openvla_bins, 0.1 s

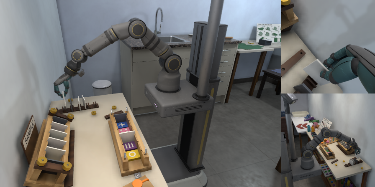R -397 7 944, -2 90 44, -91 17 -38, 0, tips 13 34 104, 20 46 105, 4 45 105. Base. Camera 540, 1 -90 -44

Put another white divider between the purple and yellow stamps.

142 130 115 128 115 122 0 128 128 128 128 128 128 128 128 128 128 128 128
